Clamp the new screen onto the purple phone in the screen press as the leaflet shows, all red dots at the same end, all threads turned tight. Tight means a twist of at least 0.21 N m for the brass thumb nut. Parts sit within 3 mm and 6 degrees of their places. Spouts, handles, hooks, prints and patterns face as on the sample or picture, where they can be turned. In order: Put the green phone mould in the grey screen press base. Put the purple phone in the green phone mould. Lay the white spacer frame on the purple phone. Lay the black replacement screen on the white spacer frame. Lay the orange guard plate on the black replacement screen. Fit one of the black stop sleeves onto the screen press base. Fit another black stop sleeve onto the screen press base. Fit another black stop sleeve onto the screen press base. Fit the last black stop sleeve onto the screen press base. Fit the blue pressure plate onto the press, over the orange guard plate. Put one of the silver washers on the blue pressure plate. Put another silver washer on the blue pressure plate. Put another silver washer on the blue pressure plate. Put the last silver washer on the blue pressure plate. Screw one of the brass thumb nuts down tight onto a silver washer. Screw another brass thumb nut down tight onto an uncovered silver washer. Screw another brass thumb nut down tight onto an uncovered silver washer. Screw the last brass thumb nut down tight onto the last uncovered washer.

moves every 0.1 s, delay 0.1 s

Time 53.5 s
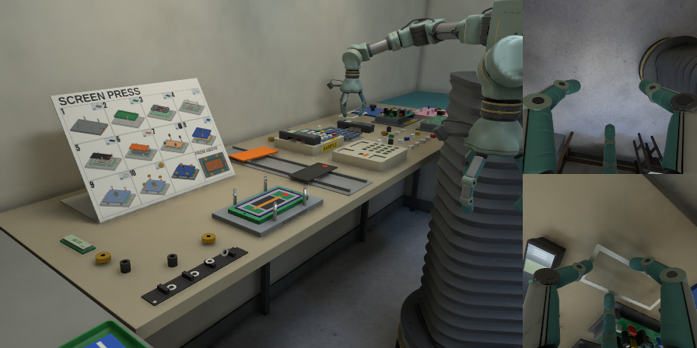C520 R598594718500600501561500579064t500463646i537519646m462521646e661513695 L603579434501600499489502599095t500555646i548472646m452473647e667505408

R501460500
R501474499
R501486500
hold
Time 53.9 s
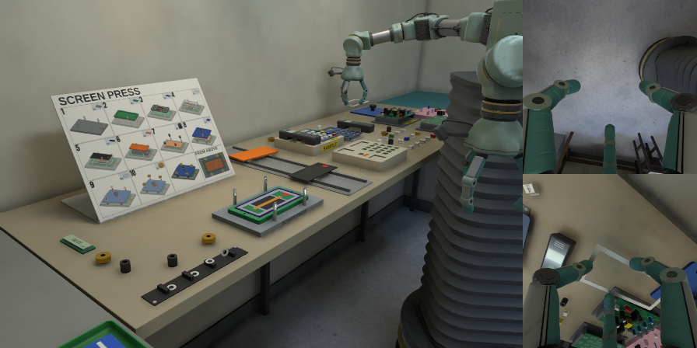C520 R598585718500600500561500579064t500463646i537519646m462521646e663510696 L603579434501600499489501599095t500555646i548472646m452473647e666505408

hold
hold
hold
B501502500
B505508500
